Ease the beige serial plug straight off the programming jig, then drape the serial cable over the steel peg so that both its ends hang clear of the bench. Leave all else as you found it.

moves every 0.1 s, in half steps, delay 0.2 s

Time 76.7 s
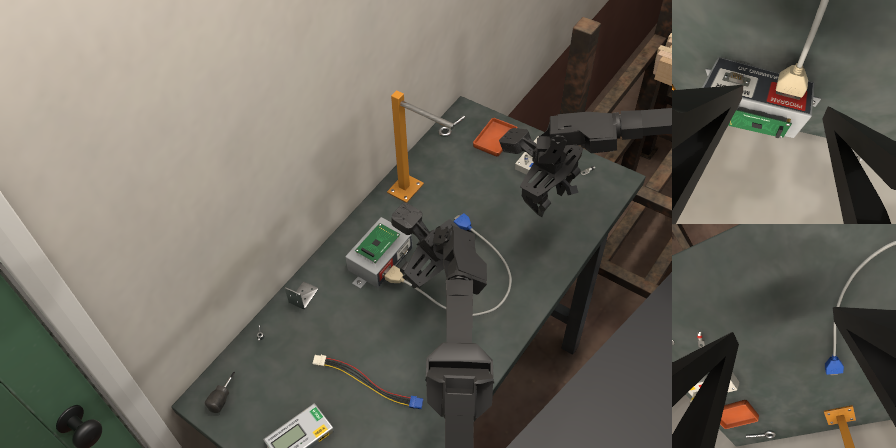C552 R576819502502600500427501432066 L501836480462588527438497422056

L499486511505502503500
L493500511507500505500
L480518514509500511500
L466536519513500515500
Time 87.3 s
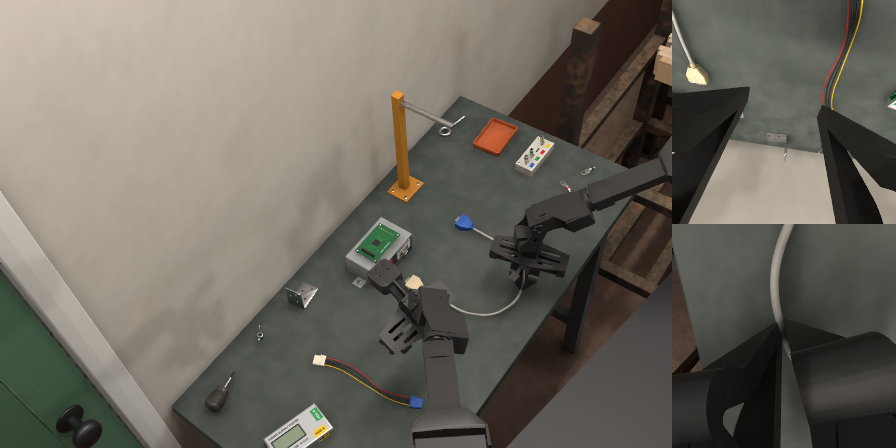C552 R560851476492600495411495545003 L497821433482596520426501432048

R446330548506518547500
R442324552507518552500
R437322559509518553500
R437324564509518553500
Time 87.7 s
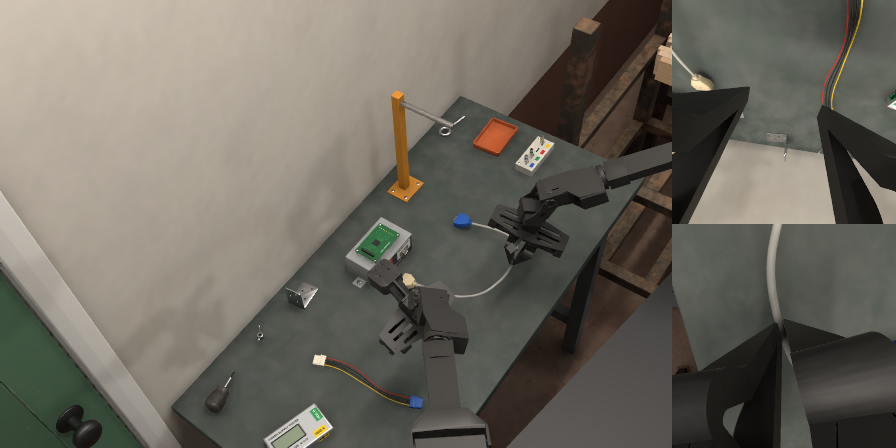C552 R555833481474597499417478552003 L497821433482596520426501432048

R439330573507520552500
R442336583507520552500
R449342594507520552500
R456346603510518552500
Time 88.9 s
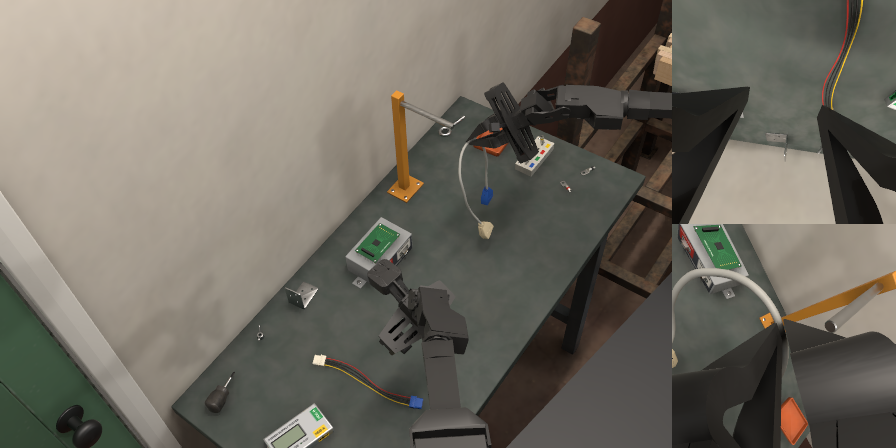C552 R537786522425562524465433565003 L497821433482596520426501432048

hold
R511446507
hold
hold
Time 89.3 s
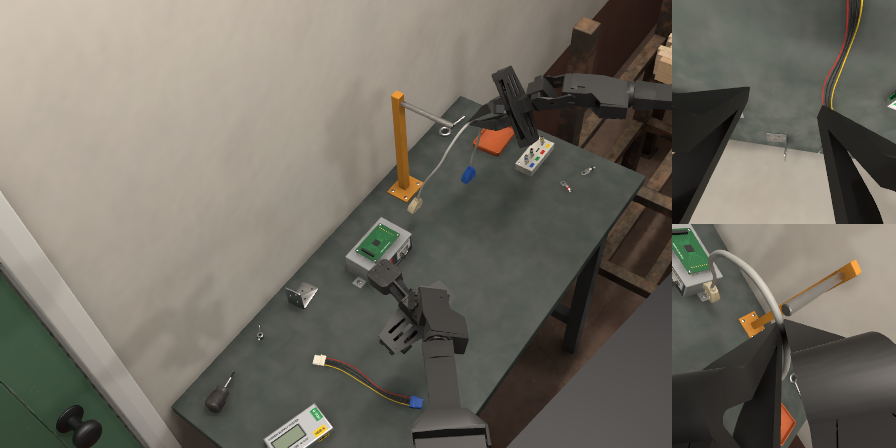C552 R539782529422556527473430566003 L497821433482596520426501432048

hold
hold
hold
hold
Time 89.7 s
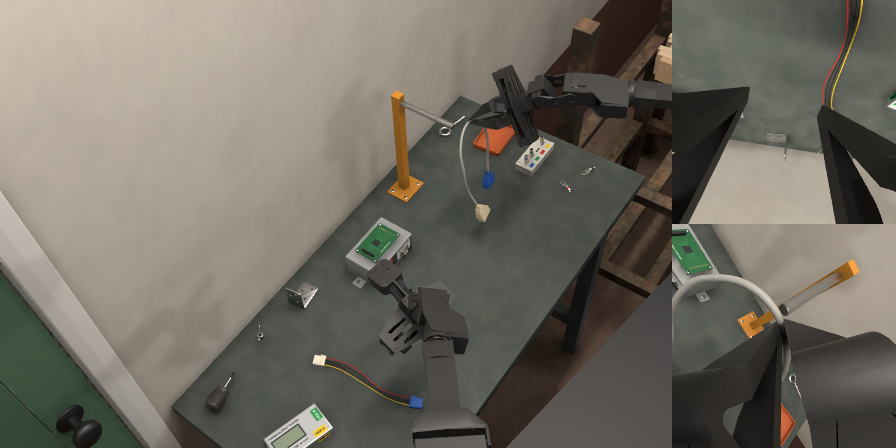C552 R539782529422556527473430566003 L497821433482596520426501432048

hold
hold
hold
hold
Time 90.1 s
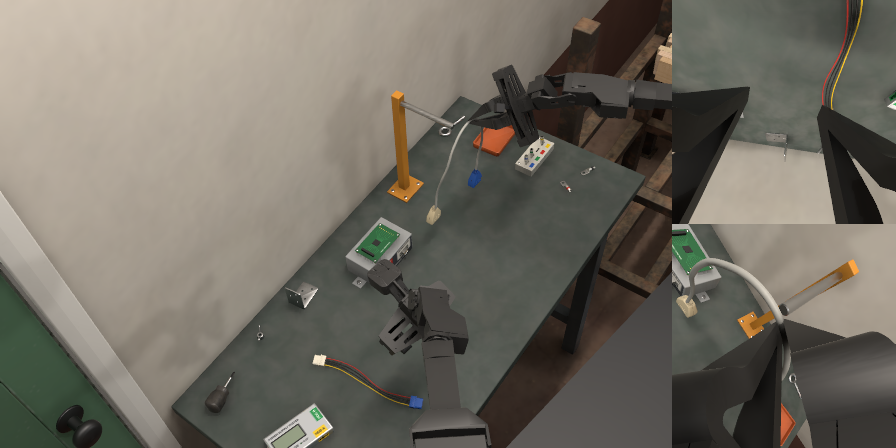C552 R539782529422556527473430566003 L497821433482596520426501432048

hold
R504460505502500509500
R497466508501500507500
R487474519501500504500
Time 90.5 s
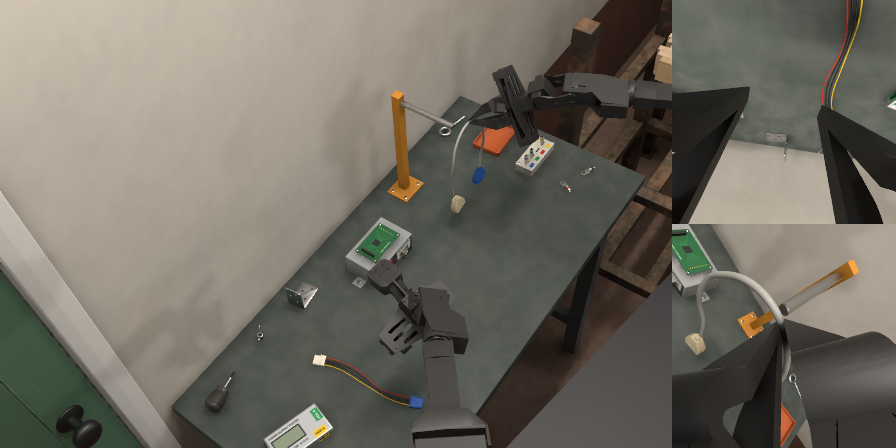C552 R539782529422556527473430566003 L497821433482596520427501432048

R475482529500502503500
R467494539498502501500
R463494542498502501500
R461492544498502501500
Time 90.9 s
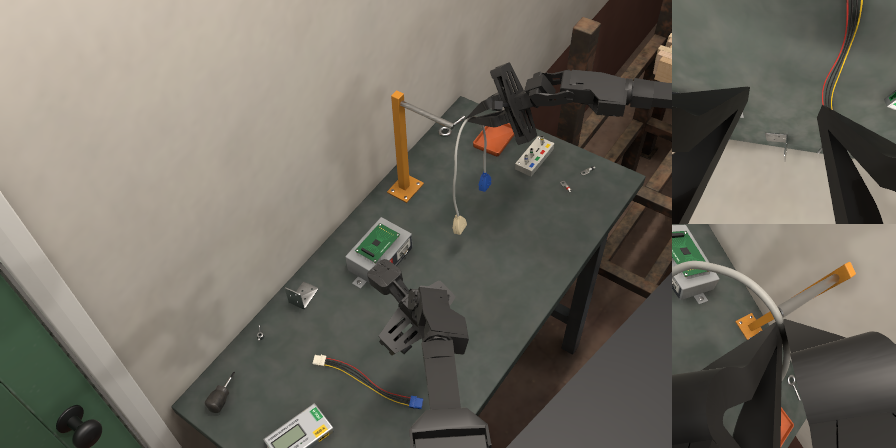C552 R537782531422557527472430566003 L497821433482596520427501432048

R461492544498502501500
R460492542498502501500
R461492541498502501500
R465490535
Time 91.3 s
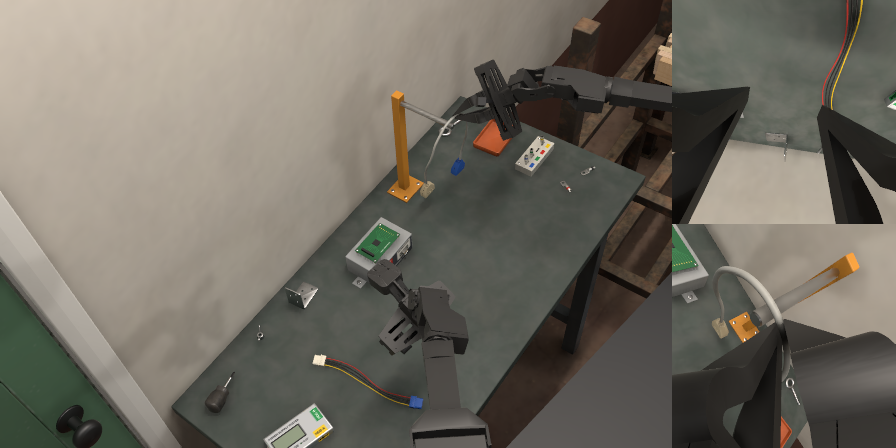C552 R530785538424559526471432568003 L497821433482596520427501432048

R469488529
R478488521500500503500
R487490516
R493490511
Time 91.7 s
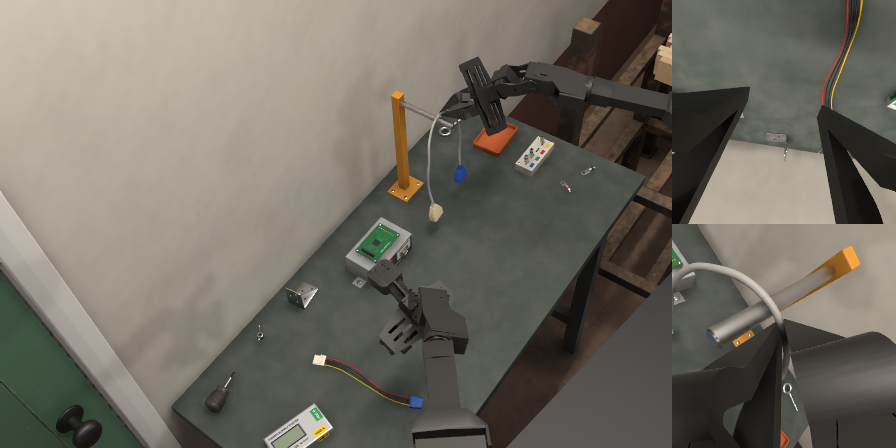C552 R525787542424560526471433569003 L497821433482596520427501432048

hold
hold
hold
hold
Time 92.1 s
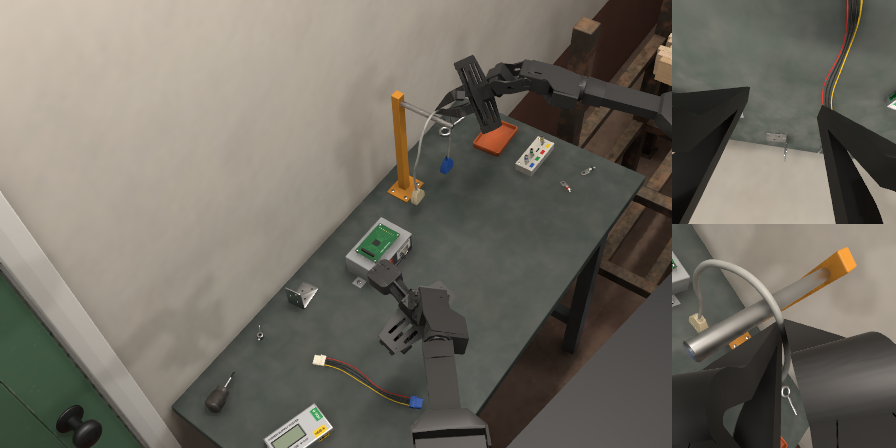C552 R524787544424560526471434569003 L497821433482596520427501432048

R501486504503500503522
R503480503503500503540
R513464497502500506540
R524446485504500507527
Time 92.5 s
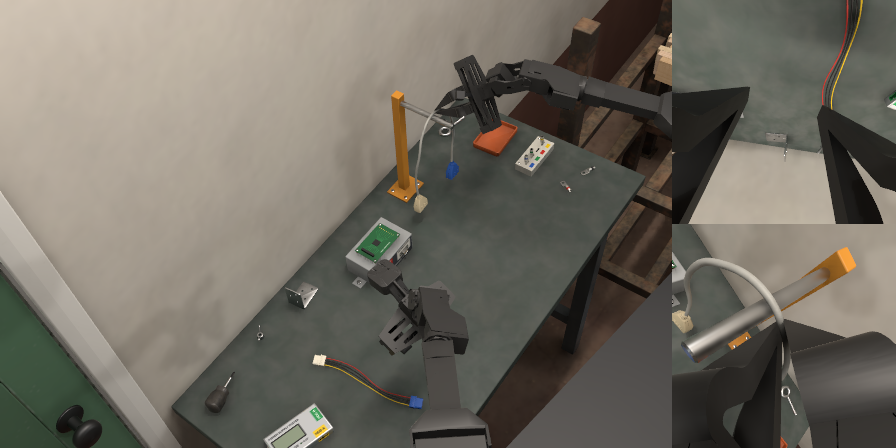C552 R524788544424560526471434569024 L497821433482596520427501432048

R545420467
R569384457505498515500
R586378447
R594392444
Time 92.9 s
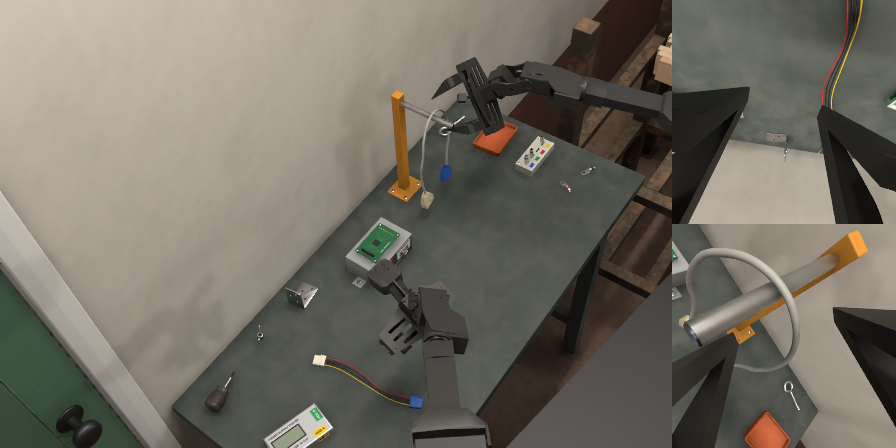C552 R526789543426562526470435570066 L497821433482596520427501432048

R596410440
R591424441504500507500
R575434449
R557444462
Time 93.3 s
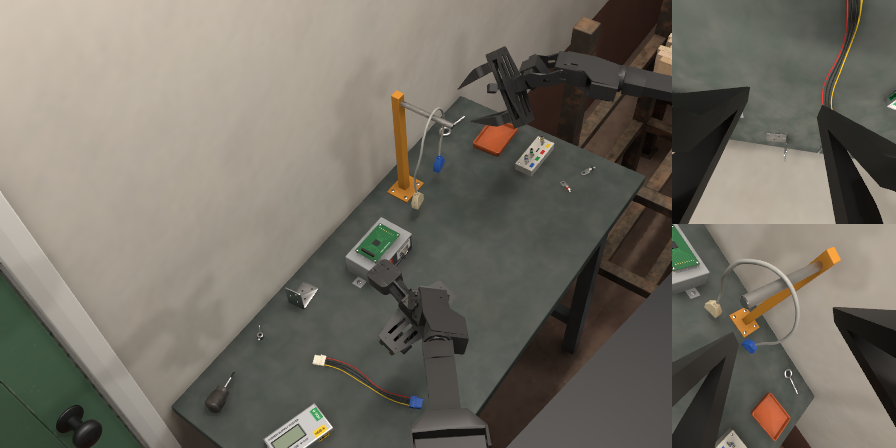C552 R539777536424559526472434569066 L497821433482596520427501432048

R537454476
hold
hold
hold
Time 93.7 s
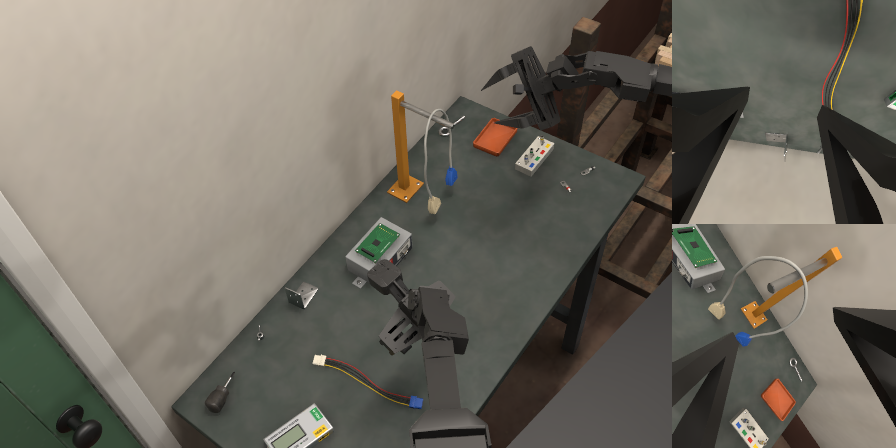C552 R549773530424560526472434569066 L497821433482596520427501432048

hold
hold
hold
hold
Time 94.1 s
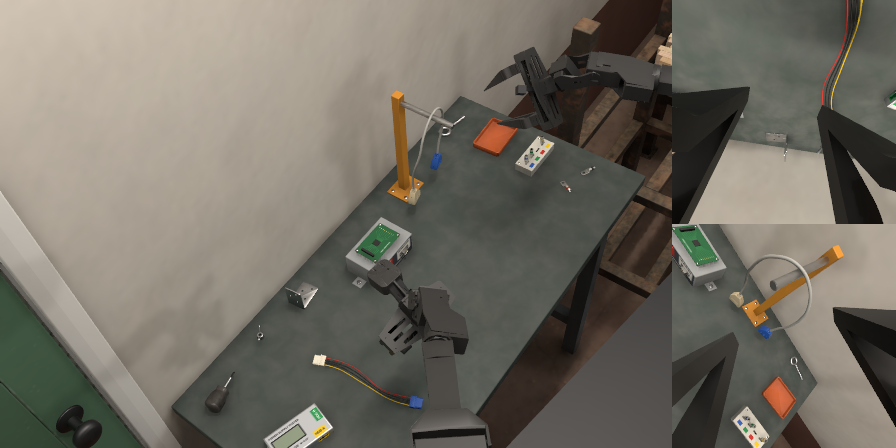C552 R549774529424560526472434569066 L497821433482596520427501432048

hold
hold
hold
hold
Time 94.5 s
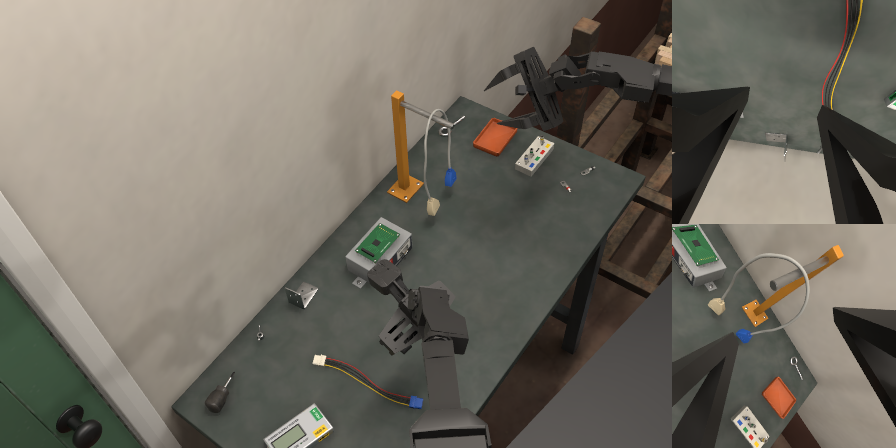C552 R549774529424560526472434569066 L497821433482596520427501432048

hold
hold
hold
hold
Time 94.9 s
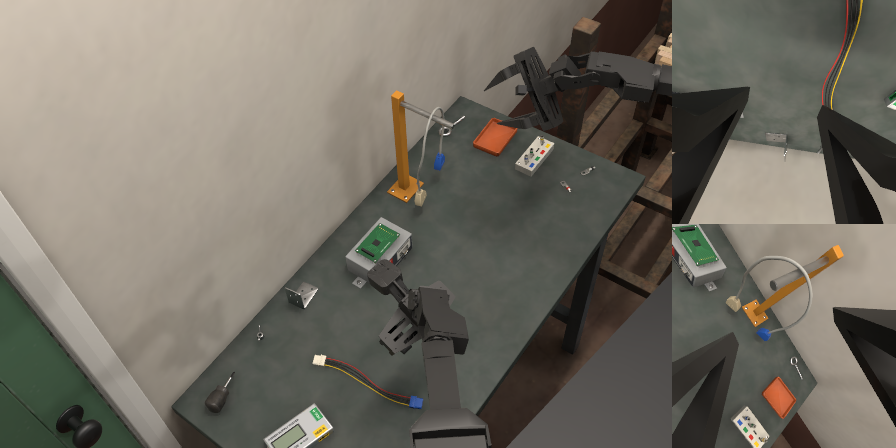C552 R549774529424560526472434569066 L497821433482596520427501432048

hold
hold
hold
hold
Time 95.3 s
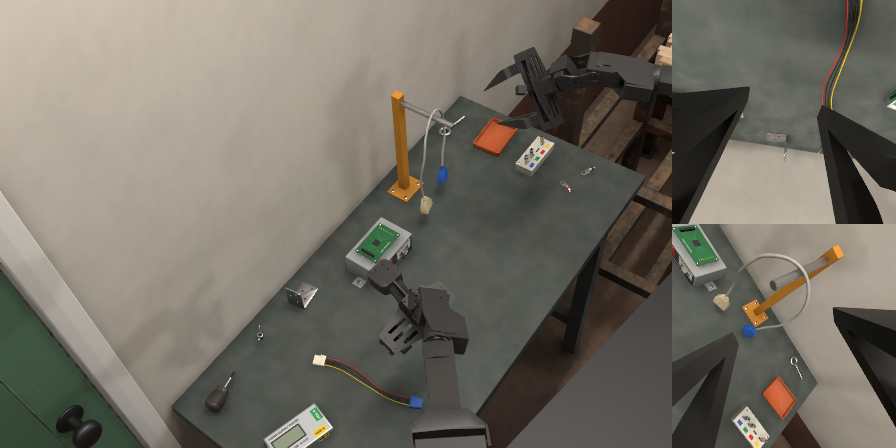C552 R549774529424560526472434569066 L497821433482596520427501432048

hold
hold
hold
hold
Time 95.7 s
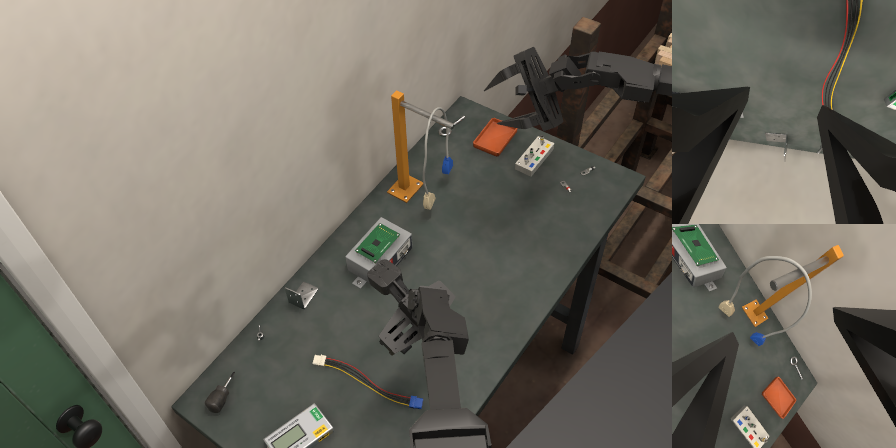C552 R549774529424560526472434569066 L497821433482596520427501432048

hold
hold
hold
hold
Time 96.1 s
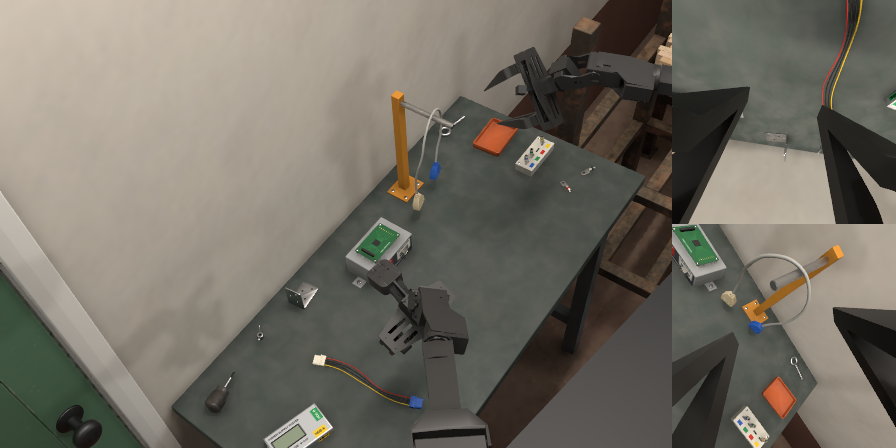C552 R549774529424560526472434569066 L497821433482596520427501432048

hold
hold
hold
hold
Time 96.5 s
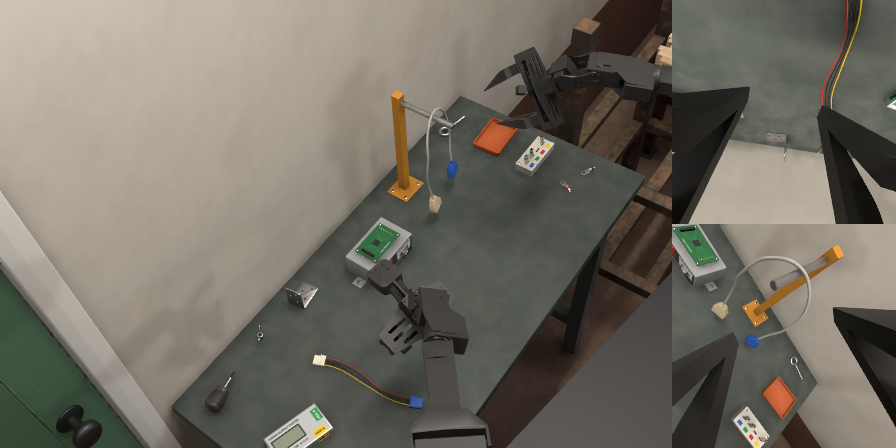C552 R549774529424560526472434569066 L497821433482596520427501432048

hold
hold
hold
hold
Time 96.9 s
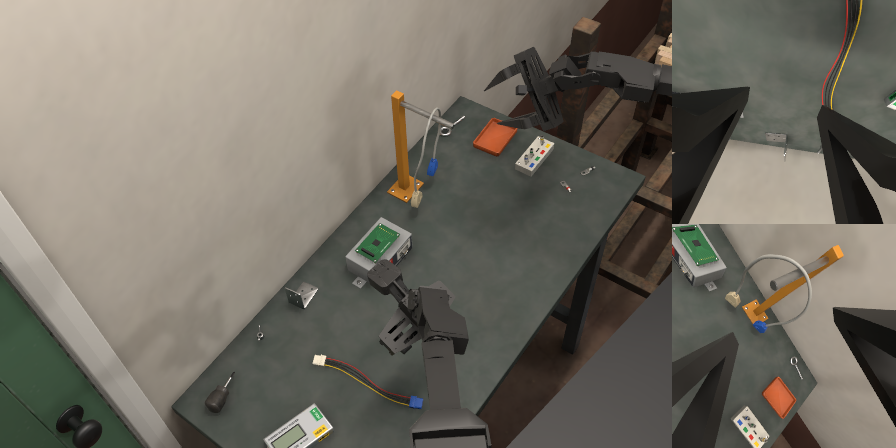C552 R549774529424560526472434569066 L497821433482596520427501432048

hold
hold
hold
hold
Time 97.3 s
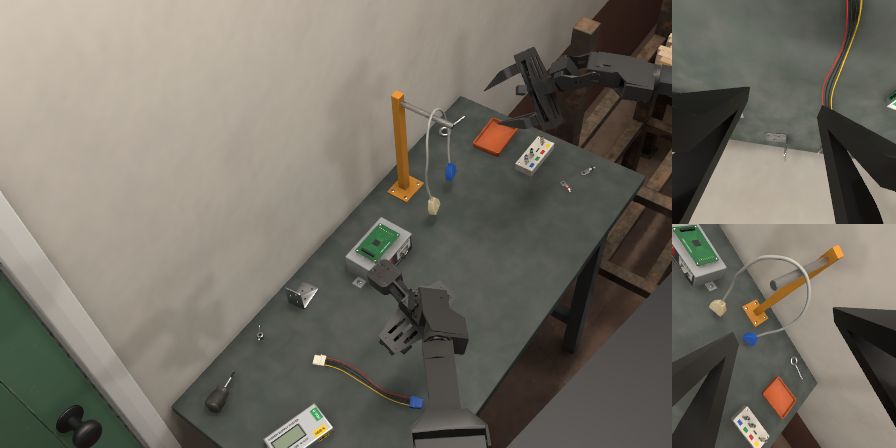C552 R549774529424560526472434569066 L497821433482596520427501432048

hold
hold
hold
hold
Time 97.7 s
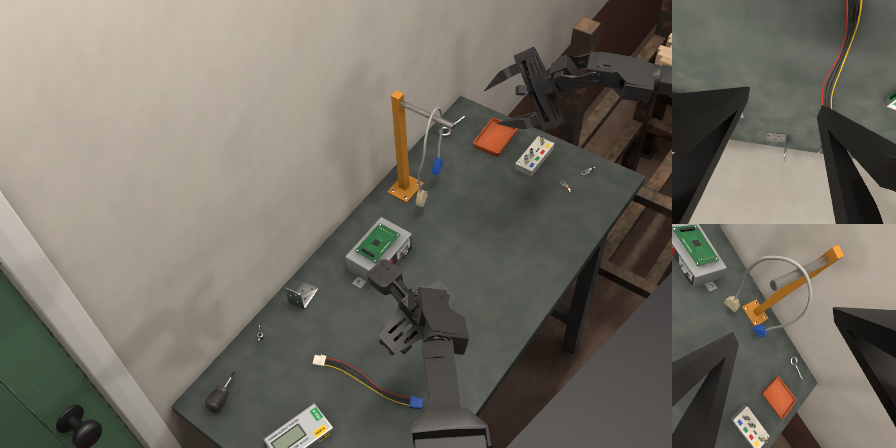C552 R549774529424560526472434569066 L497821433482596520427501432048

hold
hold
hold
hold
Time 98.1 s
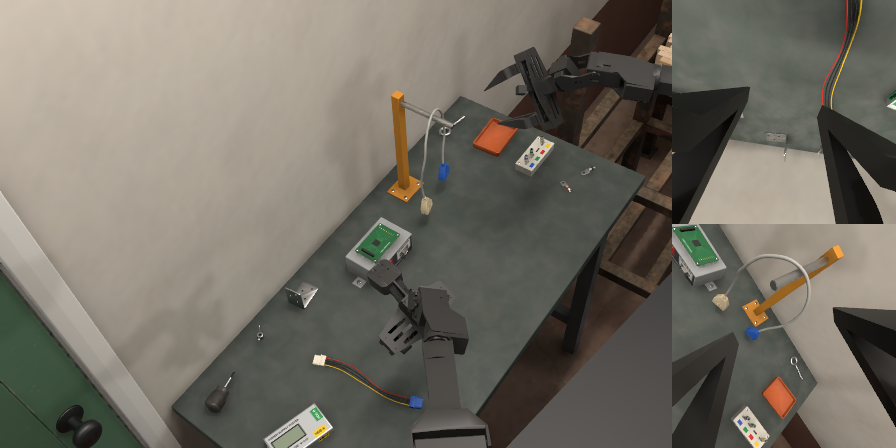C552 R549774529424560526472434569066 L497821433482596520427501432048

hold
hold
hold
hold
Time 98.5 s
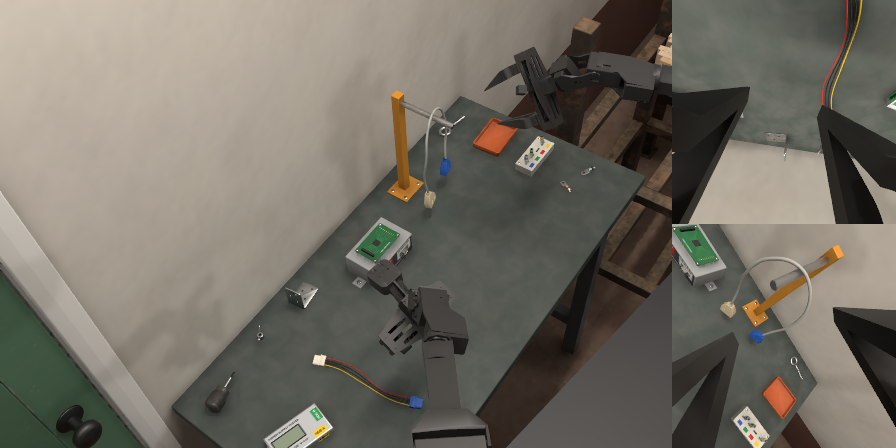C552 R549774529424560526472434569066 L497821433482596520427501432048

hold
hold
hold
hold
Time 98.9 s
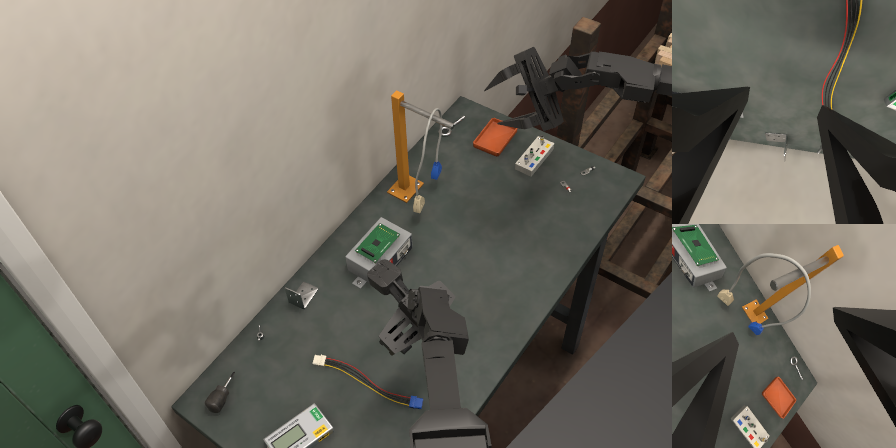C552 R549774529424560526472433569066 L497821433482596520427501432048

hold
hold
hold
hold
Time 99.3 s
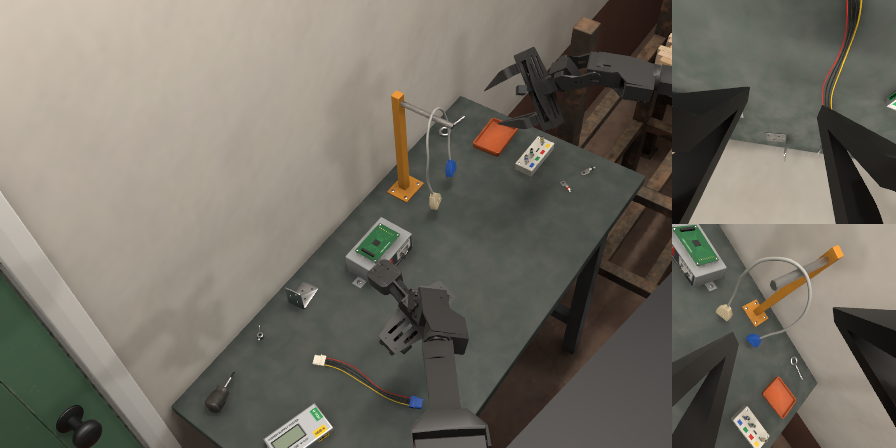C552 R549774529424560526472433569066 L497821433482596520427501432048

hold
hold
hold
hold
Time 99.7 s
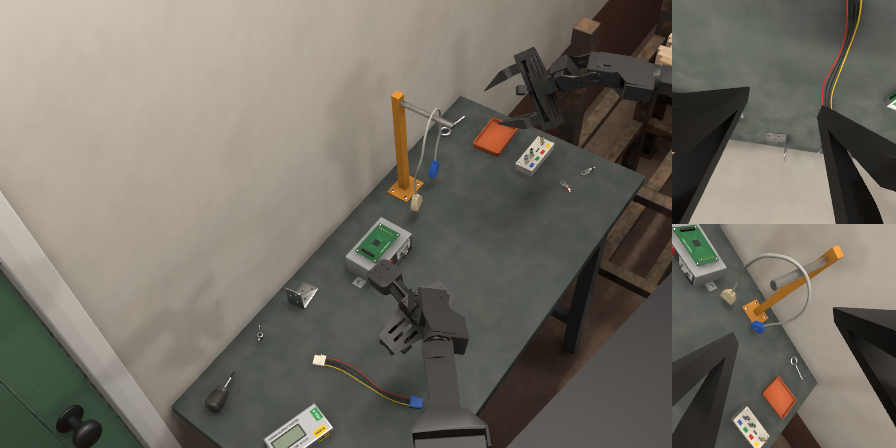C552 R549774529424560526472433569066 L497821433482596520427501432048

hold
hold
hold
hold
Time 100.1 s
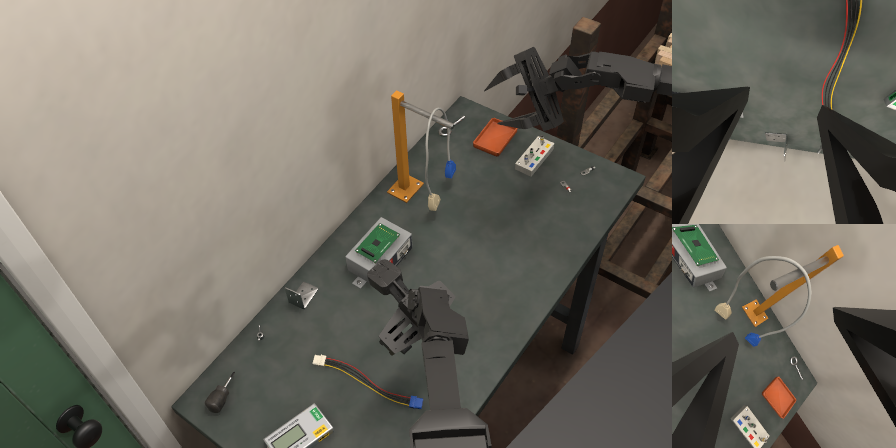C552 R549773529424560526472433569066 L497821433482596520427501432048

hold
hold
hold
hold
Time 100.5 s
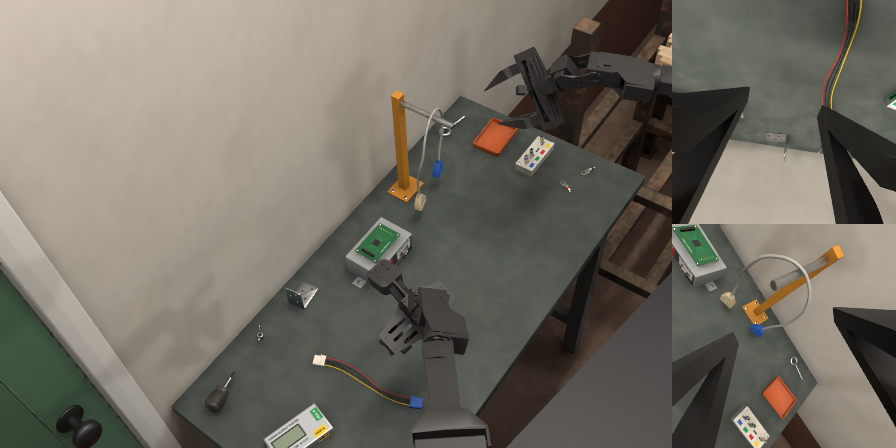C552 R549773529424560526472433569066 L497821433482596520427501432048

hold
hold
hold
hold
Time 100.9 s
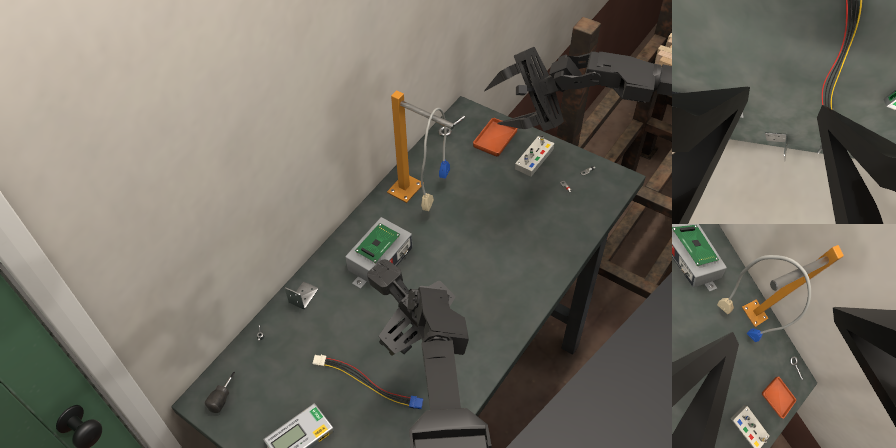C552 R549773529424560526472433569066 L497821433482596520427501432048

hold
hold
hold
hold
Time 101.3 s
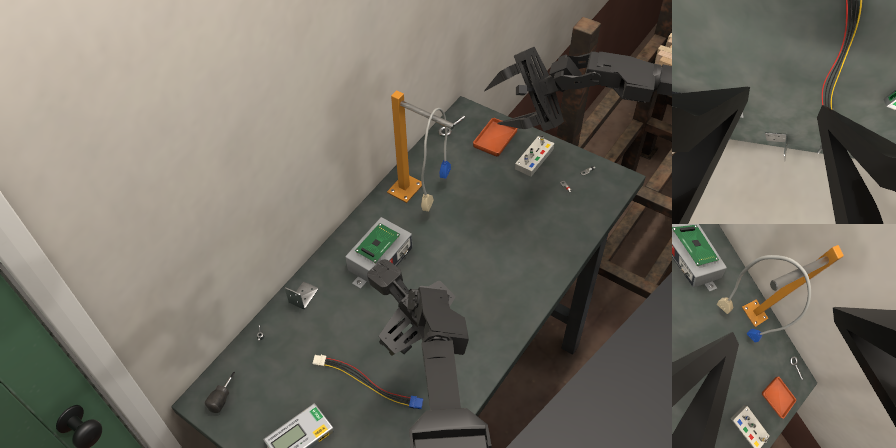C552 R549773529424560526472433569066 L497821433482596520427501432048

hold
hold
hold
hold
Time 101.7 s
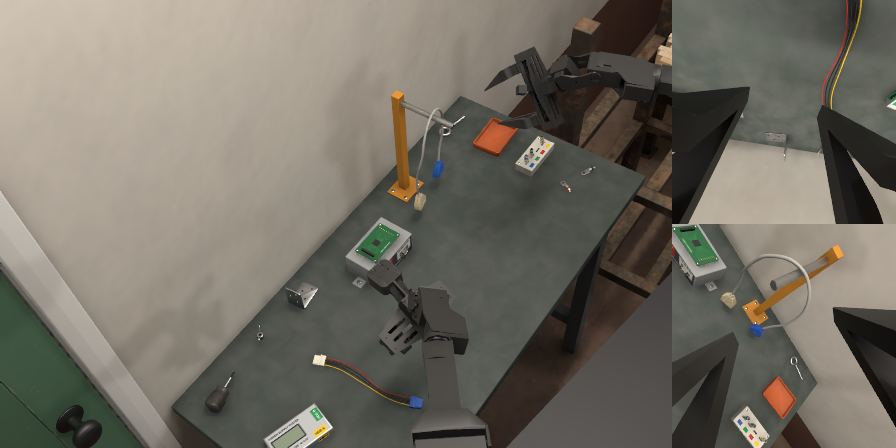C552 R549773529424560526472433569066 L497821433482596520427501432048

hold
hold
hold
hold
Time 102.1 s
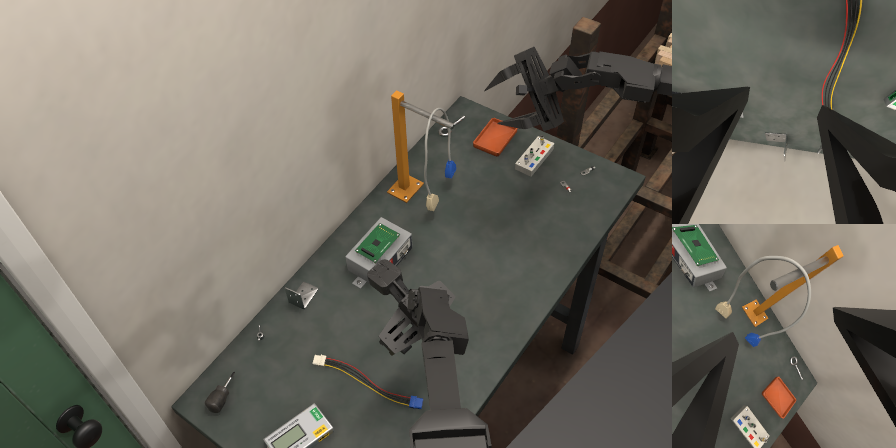C552 R549773529424560526472433569066 L497821433482596520427501432048

hold
hold
hold
hold
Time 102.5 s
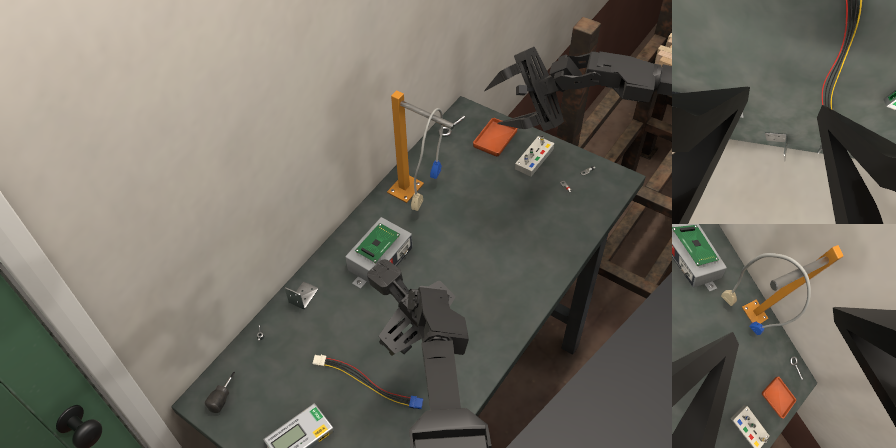C552 R549773529424560526472433569066 L497820433482596520427501432048

hold
hold
hold
hold
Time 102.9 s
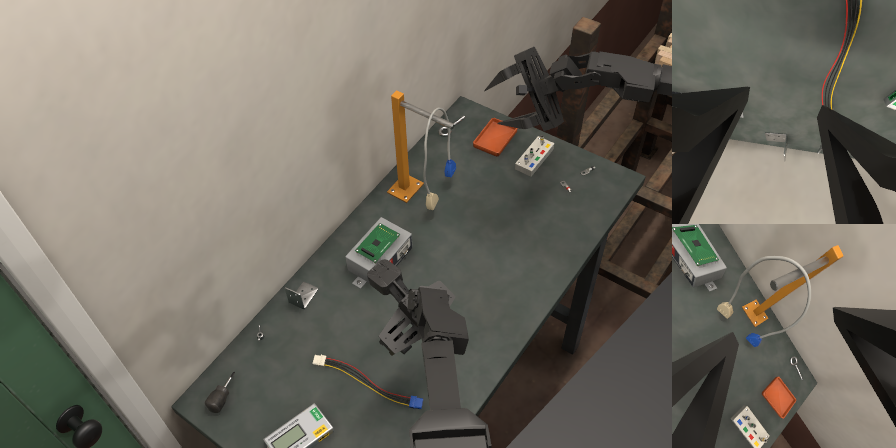C552 R549773529424560526472433569066 L497820433482596520427501432048

hold
hold
hold
hold
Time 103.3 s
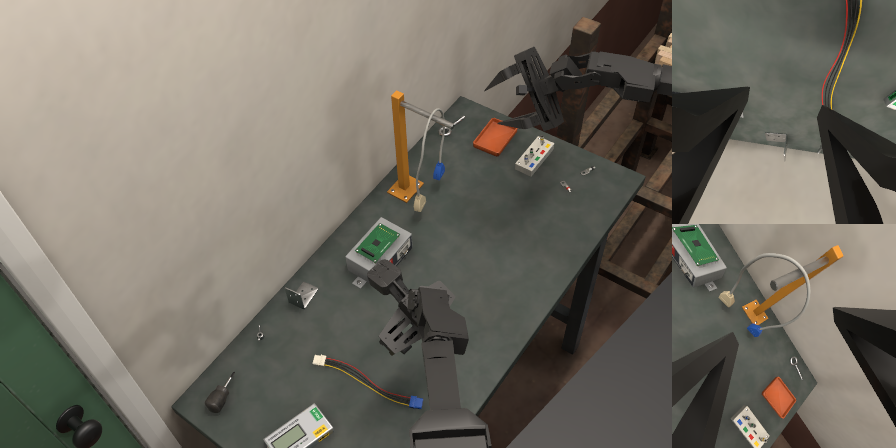C552 R549773529424560526472433569066 L497820433482596520427501432048

hold
hold
hold
hold
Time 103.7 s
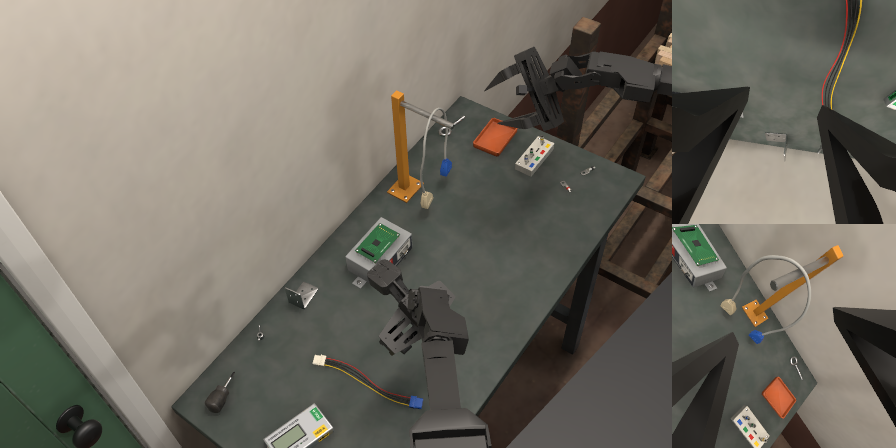C552 R549773529424560526472433569066 L497820433482596520427501432048

hold
hold
hold
hold
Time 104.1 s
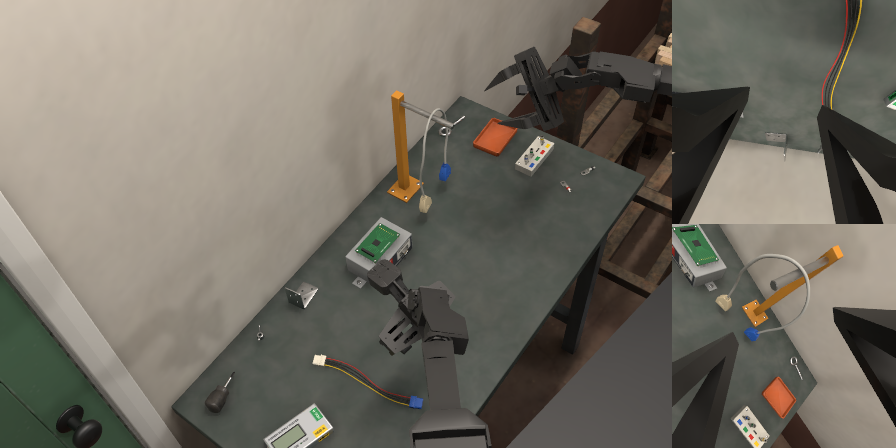C552 R549773529424560526472433569066 L497820433482596520427501432048

hold
hold
hold
hold
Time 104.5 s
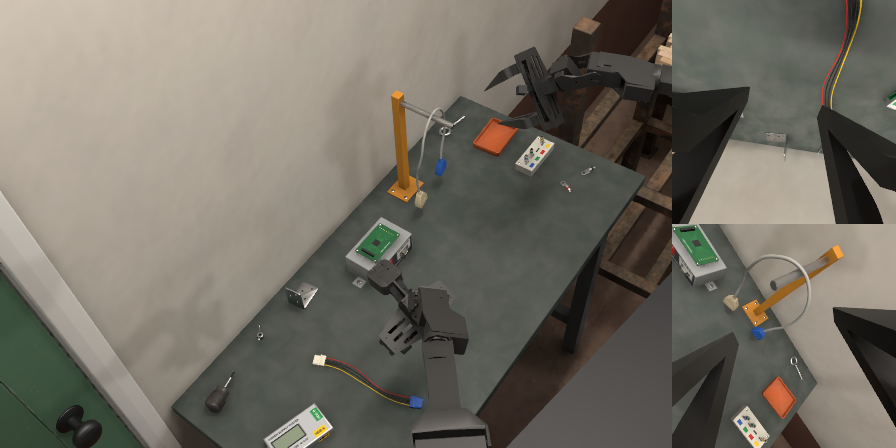C552 R549773529424560526472433569066 L497820433482596520427501432048

hold
hold
hold
hold
